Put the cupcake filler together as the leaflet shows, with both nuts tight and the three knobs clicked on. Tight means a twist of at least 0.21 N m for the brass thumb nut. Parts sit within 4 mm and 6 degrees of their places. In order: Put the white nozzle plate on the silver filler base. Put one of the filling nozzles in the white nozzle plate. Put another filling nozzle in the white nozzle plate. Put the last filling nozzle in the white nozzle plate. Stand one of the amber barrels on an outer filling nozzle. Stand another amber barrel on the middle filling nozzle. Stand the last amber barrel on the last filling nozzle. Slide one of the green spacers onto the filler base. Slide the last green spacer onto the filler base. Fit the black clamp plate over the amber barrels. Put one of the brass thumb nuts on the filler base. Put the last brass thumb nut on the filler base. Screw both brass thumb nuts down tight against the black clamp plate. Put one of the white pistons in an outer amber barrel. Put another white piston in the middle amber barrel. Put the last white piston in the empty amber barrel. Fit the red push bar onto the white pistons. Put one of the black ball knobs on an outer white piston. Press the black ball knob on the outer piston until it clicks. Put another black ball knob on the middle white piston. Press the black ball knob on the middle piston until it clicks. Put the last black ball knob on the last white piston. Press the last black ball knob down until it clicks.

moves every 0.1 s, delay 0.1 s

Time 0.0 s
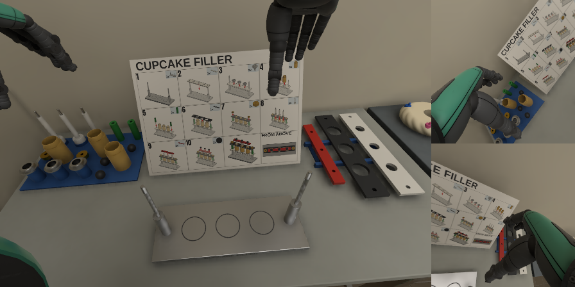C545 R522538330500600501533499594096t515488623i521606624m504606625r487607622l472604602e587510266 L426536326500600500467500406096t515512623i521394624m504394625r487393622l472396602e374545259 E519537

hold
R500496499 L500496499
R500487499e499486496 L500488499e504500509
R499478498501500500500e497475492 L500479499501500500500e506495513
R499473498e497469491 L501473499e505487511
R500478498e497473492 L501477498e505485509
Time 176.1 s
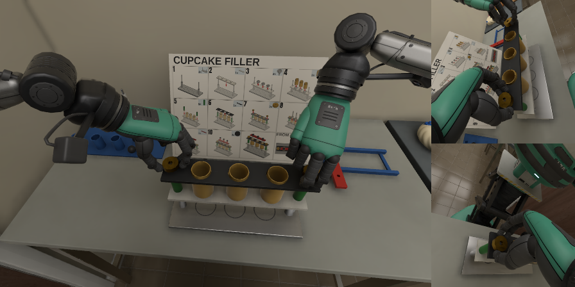C548 R542581306500600500454500411027t514526624i524568625m506568624r490540565l478539559e605536269 L473581312500600500405500470029t516475624i523431626m506432625r490459566l479461559e376535268 E511543

R500499499500550500500t502514496i499493498m500495498r500500497l501501497 L501500500500551500500t500488497r500500497e517506533
R500499499500551500500m500495499r500500497 L501499500500552499500t499488497i500506499m500506499r500500497l501499497
R500499499500551500500r500500497l500500498 L501499499500552500500t499487497
R500499499500551500500r500500497l500500498 L501499499500552500500r500500497l500500498
R500499499500551500500e516492461 L501500499500553500500m500505498r500500497l500500498
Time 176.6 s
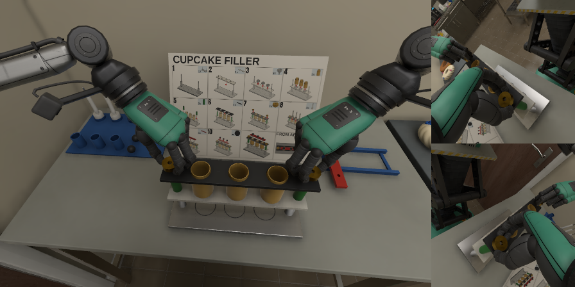C549 R542581305501600500403501478025t514527624i524567625m506567624r490540560l479540555e618535250 L473581312500600500416500554025t517473624i524432625m506433625r490460561l479460555e386539284 E511543

R499499499500551500500r500501498l500501498 L500500499500553500500
R499499500501551500500 L500499499500552501500t499489497i499504499m500504498r500499497l500499498
R499499500500550500500 L500499499500547501500t499490497e534501525
R499499499500548500500t503513497i499494499r499501499l500501499 L500499499500530501500m500503499l500499499
R499499500500546500500 Lt499488497m500504499r499499499l500499499
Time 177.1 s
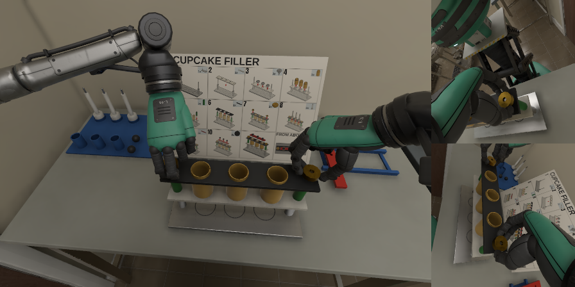C548 R542581305500600499423501564025t514527624i524567625m506567624r490541557l479541552e623532234 L474581312501600500492500600026t516473624i523432625m506434625r491459557l479460552e403542300 E511543

R499499500500532500500l500501499 Lt499487497i500505499
R499499500500514499500t504512498i499495499m500496499r500501499 Lt499486497m500505498r499498499
R499499500500503499500t504510498i499497499m500497499
Rt504509498m500498499r500501499 Lt499487497i499505499
Rt504507499i500498500m500499500 Lt499489497i499504499m500504499
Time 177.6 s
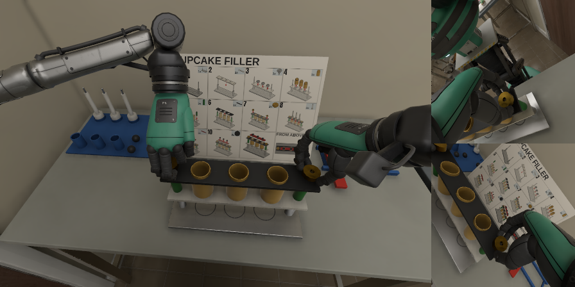C549 R542581305499600500460500591025t513526624i524566625m506567625r490542556l478542551e623532235 L474581312500600499502501600025t516473624i524432625m506434625r490457556l478459551e405542301 E511543

R500500500500497499500t501503500i500499500 L500499499501498500500t499496499i500502500m500502500
R500500500500493499500t499500500i501500500m501500500 L500499499500493500500t500501500i501500500m500499500
R500500500499479500500t499499500i500501500m500501500 L499500499500479500500t500501500i500499500
R500500500499464500500t500499500i500502500m500502500 L499500500500463500500t500501500i500498500m500498500
R500500500500455500500t500498500i499503500m500502500 L499500500500454500500t501501500i500497500m500497500
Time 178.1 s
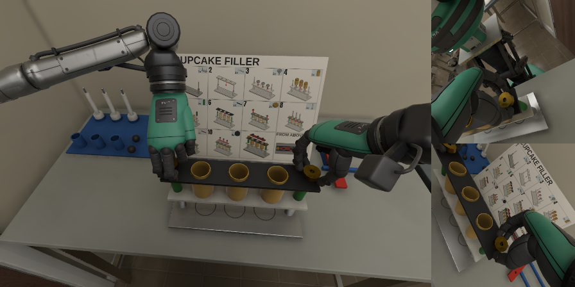C548 R542581305500600500447500585028t513524625i524567625m507568625r490543556l478542551e624532234 L474581312500600500488500599029t516476624i524432625m506433625r490457556l478459551e403542300 E511543

R500500501500453500500t500497500i500503500m500504500e497500513 L499500500500451500500t501502500i500497500e466493471
R500500501500451501500i500503500m500502500r500498503l500499501 L499500501500450500500i500499500
R500500501500449501500t501498500r500497504l501497503 L500499501500449499500t500501500m500499500r500501501
R500500500500447501500m500501500r500500505l501498505 L500499500500447499500t499501500m500499500r500500503l501502503
R500500500500447500500t501500500r500500503l500499503e481503542 L499500500500446499500i500499500m500499500r500502505l500502505
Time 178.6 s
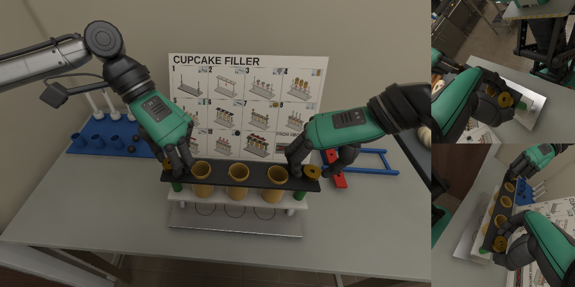C549 R542581306500600500401500515035t513522625i524571625m507571625r490541558l478540552e621533242 L474581312499600500416500554033t517477624i524429625m506430625r490457556l478459551e386539285 E511543

R500500500500448500500r500500502l500500502 L499500499500447499500t499501500m500499500r500501503l500501504
R500500500500449500500t501500500r500500502l500500502 L500499499500449500500r500503504l500500502
R500500499500449500500r500500502e473500538 L501499499500457499500r500502504l500500503
R501501500500448500500r500500502 L501499500500476499500l500499503
R500500501500456500500r500500502l501500502 L500499500l501500502
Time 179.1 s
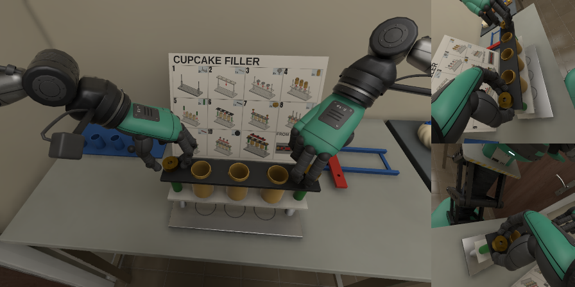C548 R542581305500600500430500429036t515521625i524572625m507572625r490541563l478539557e610535263 L473581313500600500406500466035t516478624i524428625m506428625r490461563l478460556e376535268 E511543

R500500501500475499500r500500502 Lr500499502l501500501
Rr500500502
R501500499l500500501 Ll500500501
Rr500499501
Ll500501501
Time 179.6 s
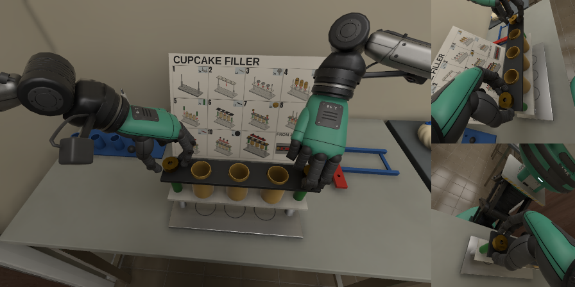C548 R542581306500600500464500407036t515521625i524572625m507572625r490541566l479539559e603535270 L473581313500600500408500460035t516478624i524428625m506428625r490460566l479460559e376535267 E511543

Rt500503500i500498500m500499500 Lt499498500i500501500m500501500
Rt500505500i500495500m500495500 Lt499495500i500505500m500505500
R500500500500501500500 L500500500500501500500
R500500499500505500500i500499500m499500500e504497496 L500500499500505500500i499501500m500501500
R500500500500511500500t500505498i499498499m500500499r500500499l500500499e507497493 L500500500500511500500t501493498i499501499m500501499r500500499l501500499
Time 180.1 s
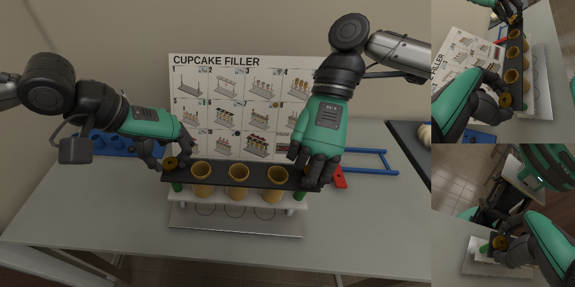C548 R542581306500600500463500407028t515525625i524569626m507569625r490540566l479539559e603535270 L473581313500600500408500461028t515475625i524432625m506433625r490460566l478461560e376535267 E511543

R500500500500526500500t501509498i499496499m500498499r500500497l501500497 L500500500501525500500t501488497i499504499m500504498r500500497l501500497
R501500500500541500500t501511497i499495499m500496499 L500500501501540500500t501487496i500506499m500505498
R501499499500549500500t502512497i499494499m500496499r500500497l501501497e528499465 L501500500500550500500t500487497i500507499m500506499r500500497l501500497
R501499499500551500500t502512497r500500497l501500498 L501500500500552500500t499488497r500500497l501499497e523509538
R500499499500552500500t503514497i499493499m500495499r500500497l500500498 L501500500500553500500
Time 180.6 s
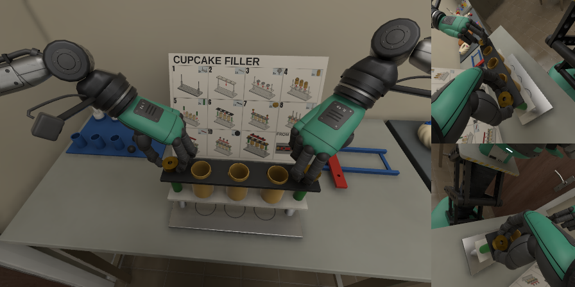C549 R542581306501600500415501447025t513527624i524568625m506568624r490540563l479540556e612535260 L473581312500600500403500523025t516473624i524433625m506433625r490460562l479461556e379537275 E511543

R500499499501552500500i499492498r500500497l500500498 L500500500500553501500t499488497i499505499r500500497l500500498
R499499499501551500500r500500497l500500498 L500500499500552501500t499490497m500504498r500499497l500500498e534506538
R499499499500551500500t503511498i499494499m500496499l500501498 L500500499500552500500t499491498i499504499l500500498
R499499499500550500500t503508498i499496499m500498499r500501498l500501498 L500500500500551500500t499491498m500503499r500499498l500499498
R499499500501548500500t503506499i500497500m500499500 L500500500500549501500r500499498e535501527
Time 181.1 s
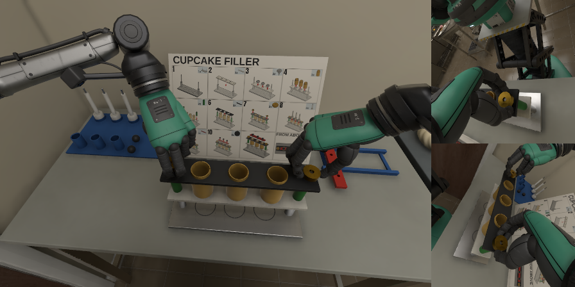C548 R542581306501600499407501536025t513527624i524567626m506567625r490540558l479540553e622533240 L474581312501600500461500592025t516473624i524433625m506433625r490459558l479460553e395541294 E511543

R499500499501547500500t503505499i500498499m499500500r499502500l500501500 L500499499500536501500t499490498m500504499l500499499
R499499499500547500500t503504499l500500501 L499499499500518501500r500499499l500499499
R499499500500538500500t503503499i499499499m500501500r500501502l500500502e498495506 L499500500
R499499501501521500500t503504499i499498500m501500500r500500503l501499503
Rt502509498i499497499m500497499r500500501l501499501 Lt500492498i499503499m500503499r499499499
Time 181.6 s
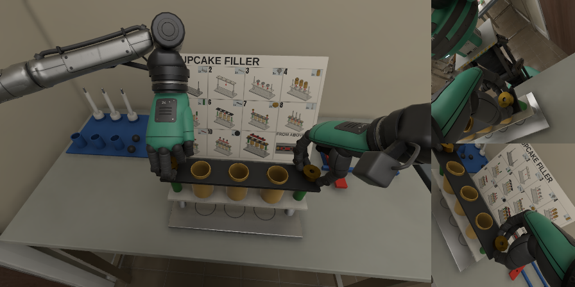C548 R542581305499600499457500590027t515525624i524567625m506568625r490542559l478541553e623532235 L474581312500600499503501600025t515473624i524433625m506433625r490458556l478459551e406542302 E511543

Rt502515497i499495499m500495499r500500499l500500499 Lt500494498
Rt502513497m500496499r500501497 Lm500502499
R500499501500498499500t501507499i500498500m500499500r500500499 L500500500500498500500t500497500i500502500m500501500
R500499501500495499500t500500499i500499500m500501500r500500501l501500501 L500500500500495500500t500499500i501500500m500501500
R500500501500486500500t500498500i500501500m500502500 L499500500500486500500t500501500i500499500m500499500
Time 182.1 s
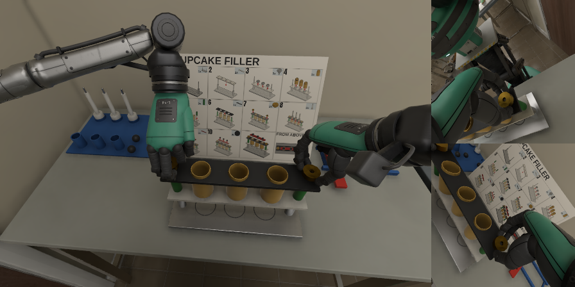C548 R542581305500600500458500591026t515526624i524567625m506567625r490542558l478541553e623531235 L474581312500600500500500600027t515474624i523432625m506432625r490457556l478459551e405542302 E511543

R500500500500470500500t500498500i500502500m500502500 L499500500500469500500t500501500i500498500m500498500
R500500500500457500500t500498500i500503500m500503500r500500501l500500501 L500500500500457500500t500502500i500497500m500498500
R499500500500453500500 L500499500500452500500t500502500i500497500m500497500
R499500500500452501500t500498500i500502500 L499500500500451500500i500499500e465492468
R500500500500450501500m500501500r500500502l500499502 L499499500500449499500t501502500r500500503l500501503
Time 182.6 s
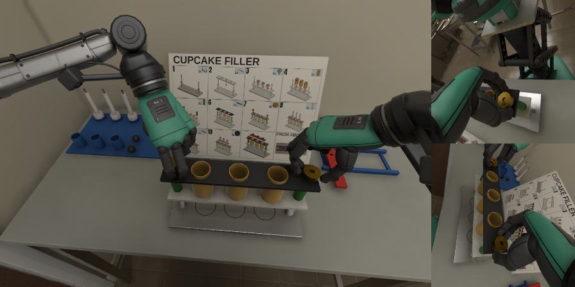C548 R542581305501600500412501548032t515523624i524570625m506570625r490542560l478540555e623532236 L474581312499600500440500580032t514476624i524429625m506429625r490457556l478459551e395542293 E511543

R500500500500448501500i500502500m500501500l501498503e488502534 L500499500500447499500i500499500r500501503
R500499499500447501500i500501500r500500502 L500499500500447500500i500499500r500502507l501502506
R500499500500447501500r500500502l500500502 L499499500500447500500t500501500r500501504
R500500500500448500500r500500502e476503542 L500499499500448499500r500500504l500500503
R500500500500449500500l500500501 L500499499501451499500r500500502l500500502
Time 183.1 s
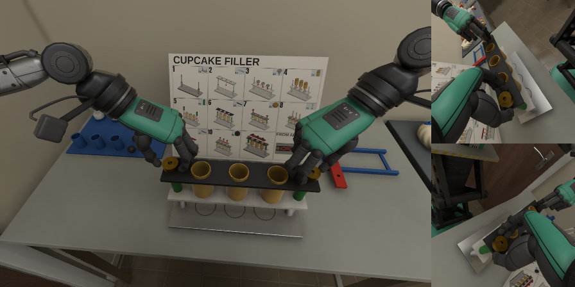C548 R542581305500600500410500457035t515522624i524572625m506571625r490542563l479539558e616534253 L473581313499600499400499497035t515478624i524428625m506428625r490459562l479461557e379537274 E511543

R500500500501449500500r500499501l500500501e472499537 L501499499501468499500r500500502
R500501499500451500500r500499501 L501499499500487499500r500500502
R500501500500467499500r500499501 Ll501500501
R500500500500486499500r500499501
R501500500 Lr500501501
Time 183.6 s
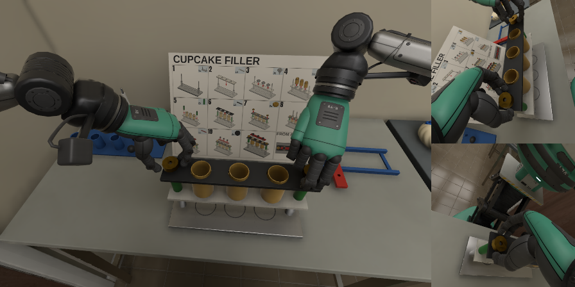C549 R542581305499600500464499407035t515522624i524572625m506572625r490540565l478539559e604534270 L473581312500600500409500459035t515478624i524428625m506428625r490459565l479461559e376534267 E511543

hold
hold
hold
Rt500505500i500495500m500496500 L499500501500501500500t500495500i500504500m500505500
R500500500500502500500 L500500500500502500500
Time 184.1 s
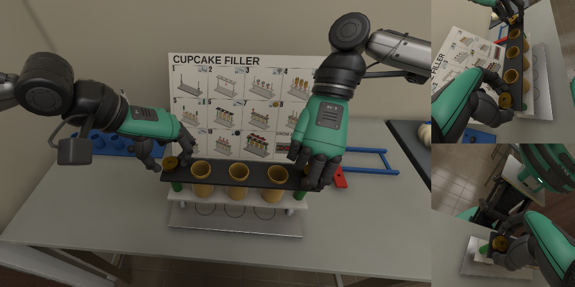C549 R542581305500600500464500407035t515522624i524572625m506571625r490540566l478539559e604534270 L473581312500600500408500460035t515478624i524428625m506428625r490460566l479461559e375535267 E511543

R500500500500507500500t500501500i500499500m500501500 L500500500500506500500i500504500
R500500499500514500500t500505499i500499500m500499500 L500499499500513500500t500497500i500501500
R500500499500529499500t501510498i499496499m500496499r500500497l501501498e517497481 L500500500500528500500t501491498i499503499m500503498r500500498l500500498
R501499500500543499500t501514496i499494498m500493498l501501497 L500500500500543500500t501486496i499506498m500506497r500500497
R500499499500549500500t502513497r500500497 L501500500501551500500t501488497r500500497l501500497
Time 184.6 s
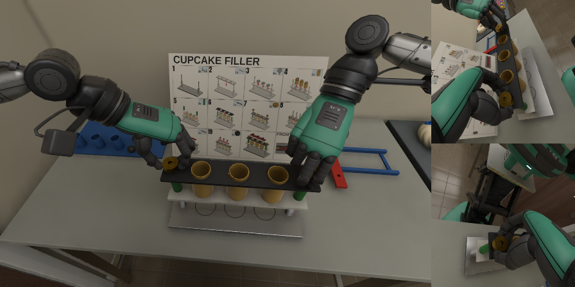C548 R542582305501600500437501422026t514526624i523568625m506567625r490540564l479540558e607535267 L473581313500600499401500489026t516473624i523431625m506433625r490460565l479461558e377536269 E511543

R500499499500551500500t502513497i499493498m500494498r500500497l501500498e527498461 L501500499501552500500t500488497i499508499m500507499r500500497
R500499499501552500500m500495499r500500497l500500498 L500499499500552500500r500500497l501499498e527508539
R500499499501552500500t503513497r500500497l500500498 L500499499500552500500r500500497l500500498
R500499499501552500500r500500497l500500498 L500500499501552500500t500489497i500506498m500505498r500500497l500500498
R499499499500551501500t503511498i499494499m500496499l500501498 L499500499501552501500t500492498i500504499m500504498r500499497l500500498e535504534
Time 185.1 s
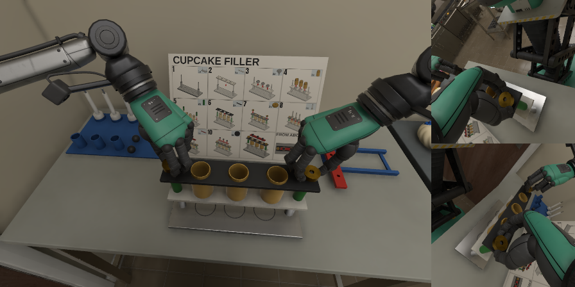C548 R542582305501600500400501504024t514527624i524567625m506566625r490540560l479540554e619533247 L474581312501600500433501574025t515473624i523433625m507434625r490460560l479460555e389540288 E511543

R499499499500549501500t502511497r500501498l500501498 L499499499501550501500t500494499i500502499m500502499l500499498
R499499499500547500500l500501498 L499499499500547501500t501494499
R499499499500547499500t503510498i500495499m500497499r499501499 L499499500500532500500r500499499l500499499
R498499499500547499500t503509498r499501499l500501499 L499499500500514500500t501493498r500498499
R498499499501535500500t503508498i499496499e498495506 Lt500492498i500503499
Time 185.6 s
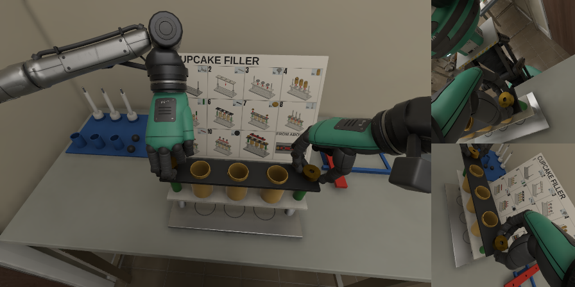C549 R542581305500600499439501579025t514527624i524567625m506567625r490541557l478541552e623531234 L474580312500600500502500600026t515474624i524432625m506433625r490459558l478459552e405542301 E511543

R498499500501517500500m500497499r500501499 Li500504499r500499499l500499499
R499499500t504507498i499497499m500498499r500502499 Lt500490497i500505499m500504498
Rt504508498 Lt501488497i499506499m500505498
Rt504510498i500496499m500497499
R499499500500498499500t501505500i500498500m500499500 L499499499500497500500t500495499i500503499m500502499
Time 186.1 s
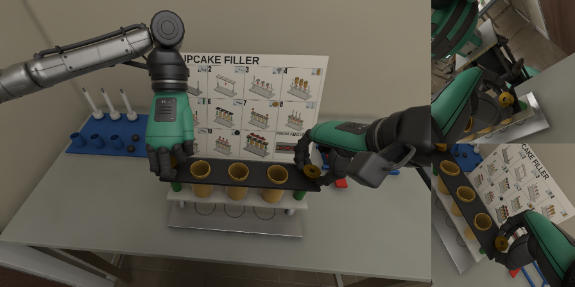C549 R542581305499600500460499591025t514526624i523567625m506567625r490543556l478542551e623530235 L474580312500600500503500600025t515473624i524432625m507433625r490457557l478458551e405542301 E511543

R499499500500494499500t499500500i499500500m500500501r500499500 L499499499500494500500t500501500i501500500m500500501
R499499499499482499500t500499500i500501500m500501500 L499500500500483500500t500501500i500499500m500499500e488496492
R499500499499466500500t500498500i500502500m500502500 L499500500500466500500t501501500i500498500m500498500
R500500500500456500500t500498500i500503500m500502500 L499500500500455500500t501502500i500497500m500497500
R500500501500453501500t500498500m500502500 L499500500500452500500i500497500
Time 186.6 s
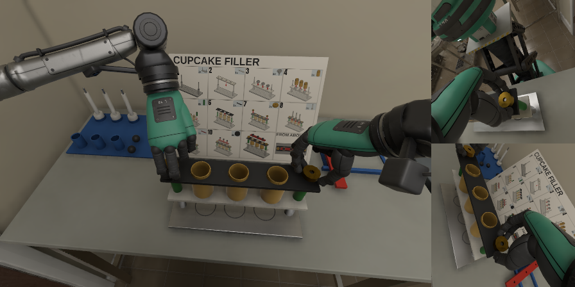C548 R542582305500600499431501572030t514524624i524569625m506569625r490542556l478542551e624531234 L474581312500600500468500595029t515475624i524431625m507431625r490457557l478458551e400541298 E511543

R500499501500452501500m500502500r500500501l500500501 L500500500500451500500t500502500i500499500m500498500r500500501l500501501
R500499501500450501500t501499500i500501500m500502500r500499504l501498503 L500500501500449500500m500498500r500501502l501502503
R500500500500448500500t501499500l500499502 L500500500500447499500t500501500i500499500r500502506l501503504e468488460
R500500500500447501500i500501500m500501500r500499507l501498505 L499500500500446499500t500501500l501501505
R500499500500447501500m500501500l500499503e480502540 L499499499500447499500
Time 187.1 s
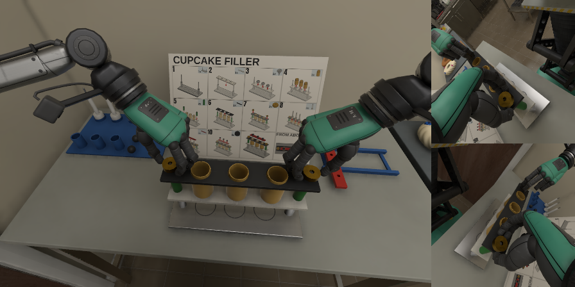C548 R542582305501600500400501490034t514522624i523571625m506571625r490541560l478541554e620533246 L473581313499600500405499531034t515477624i524429625m507428625r490459561l479461555e384539281 E511543

R500500500500448500500r500499504l500500503 L500500499500448499500r500500502l500500503
R500500500501449500500r500500502l500500502 L501499499500454499500r500500502
R500500500501449500500e472499536 L501499499500472499500r500500502l500500502
R501500500500453499500r500500501 L501499500r500500502
R501500501500471499500l500500501
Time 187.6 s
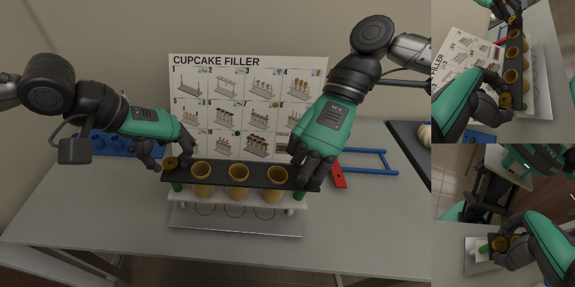C548 R542581305499600500449500414035t515522624i523572625m506572625r490540565l478540558e608534266 L473581313500600500408500460035t515478624i524428625m507428625r490460565l478461559e376535267 E511543

R500500501500489499500
hold
hold
Rl501499501
Rm500499500 Lm500501500
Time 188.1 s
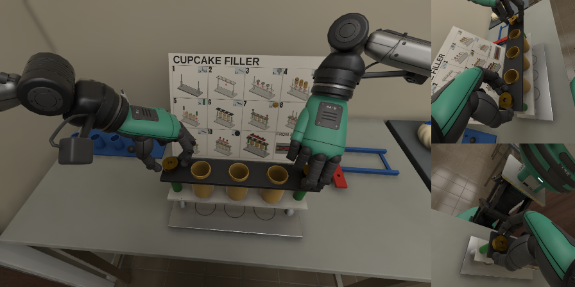C548 R542581306500600500464500407035t515522624i523572625m506572625r490540566l478539559e603534271 L473581313500600500408500460035t515478624i524428625m507428625r490460565l478461559e375535267 E511543

Rt500505500i500496500m500495500 Lt500496500i500504500m500505500
R500500500500501500500
R500500499500505500500t500501500i500499500m500499500 L500500499500504500500t500496500i500504500
R500500499500510500500t501503499i500499499m500498499l500500499 L500500500500510500500t500499500i499500500m500501499
R501500500500522500500t501509498i500496499m500496498r500500497l500500498e513498486 L500500500500522500500t501494499i499501500m500503499r500500499l501500499
R501500500500538500500t502514497i500494499m500494498l501500497 L500500500501538501500t501489497i499504499m499505498r500500497l501500497
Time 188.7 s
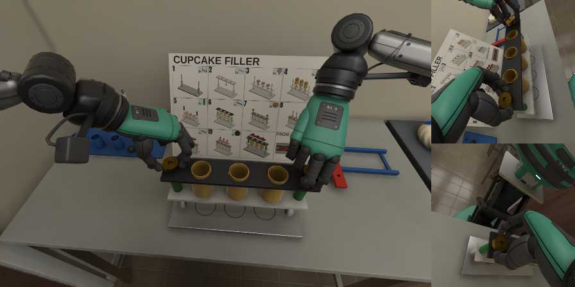C548 R542581305500600500458500409029t514525624i523569625m506568625r490540566l479539560e605534269 L473581313500600500406500466028t515475624i524432625m507433625r490460565l478461559e376535268 E511543

R500499499500548500500r500500497 L500500500501548500500
R500499499500551500500t502513497i499494499m500494498r500500497l501501497e528498461 L501500500500552500500t499490498i500506499m500506498r500500497l501500497
R500499499500551500500i499494499r500500497 L501499500500552500500t499489497i500507498m500507498r500500497l500500498e525508539
R500499499500551500500m500494499r500500497l500500498 L500499499500552500500t499488497l500500498
R500499499501552500500r500500497l500500498 L500499499501552500500i499505499r499500497l500500498
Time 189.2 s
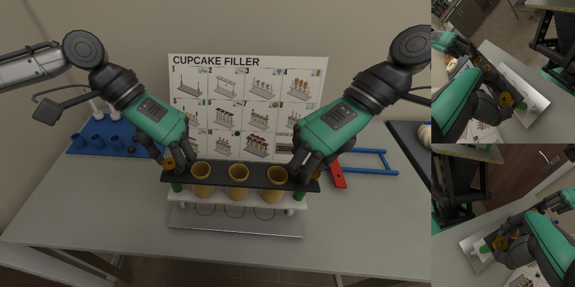C549 R542581305501600500405501468025t514527624i524567625m507567624r490540561l479540555e616533253 L473581312500600500411500546025t515473624i524433625m506434625r491460561l479461556e384539282 E511543

R500499499501552500500 L500499499501552500500t500492499i499503500m500504499l500499498
R500499499500550500500t503510498i499495499m499495499r500501498l500501498e510494468 L500499499501551501500t500491498r500499497l500499498e535502531
R499499499500548500500t503508498i499496499m499496499 L499499499500549501500t501490498i499504499m500505499l500499498
R499499499500547500500t502506499i499498499m500498499l500501499 L499500500500539501500r500499498
R499500499500547500500t502505499r499502499 L499500500500521500500t500492498i500502499m501504499r500499499l500499499
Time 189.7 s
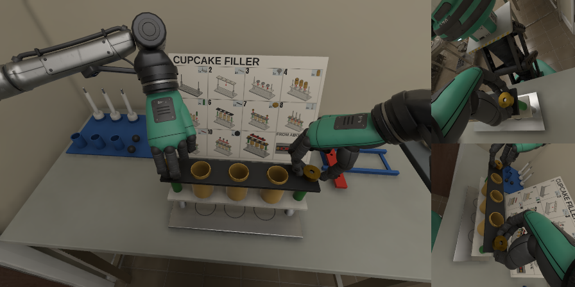C548 R542581305501600500417501556025t515527624i524567625m506566625r491540558l479540552e623531235 L474581312500600500484500599025t514474624i523433625m506434625r490459557l478459552e402541299 E511543

R499499499500541500500t502504499m500499499r499502500l500501501 Lt500495499m501502499
R499499500500525500500t502506499m500497499l500500501 Li500501500r499499500
Rt502509498i499496499m500495498 Ll500500501
Rt502513497i499495499m500494498r500500499l500500499 Lt500494499i500502500m500503499r500499501
hold
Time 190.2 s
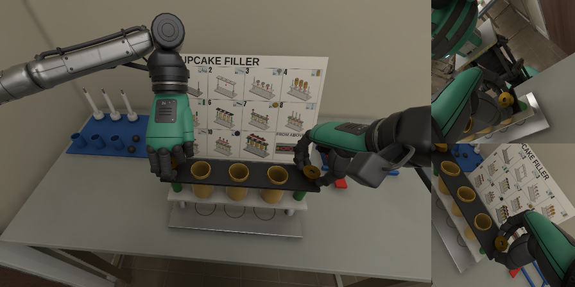C548 R542581305499600500459500591026t515526624i523567625m506567625r490542558l478541553e623531235 L474581312501600499503501600026t514474624i524432625m506433625r490458557l478459552e405542302 E511543

R500499500500499499500t502508498i500497499m500496499 L499499499500499501500t500496499i500501499m500502499
R500499500500496500500t500501500i500499500m500499500r500500501l500500501 L499499500500496501500t500499500i499500500m500501500r500500499
R500500500500489500500t500499500i500501500m500501500 L499500500500488500500t500501500i500499500m500499500
R500500500500473500500t500498500i500502500m500502500 L499500500501472500500t500501500i500498500m500498500e480497487
R499500499500459500500t499498500i500502500m500503500 L499500499501458500500t501502500i500497500m500498500
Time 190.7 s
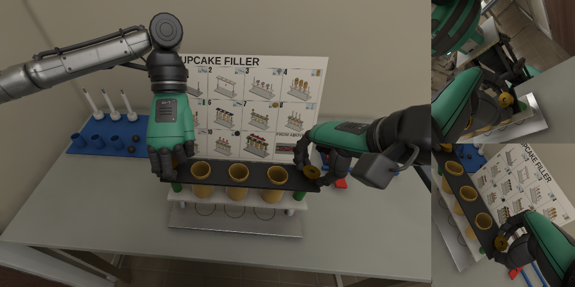C548 R542581305500600500453500588027t515526624i524568625m506567625r490542558l478541553e623531234 L473581312500600499495500600028t514475624i523432625m506432626r490458557l478459552e404542301 E511543

R499499500500453501500t499497500i500502500e499498506 L500500500500452499500t501503500i500497500m500497500
R500499500500452501500i500502500m500502500 L500500500500451499500
R500499501501451500500t500498500i500501500m500502500r500499503l500500502 L500500500500449499500m500497500r499501502l500500501
R500501500500449500500i500501500r500498504 L500500500500447499500r499500504l501502503
R500500500500447501500r500498504l501498503 L500499500500447499500m500499500r500501504l500501502
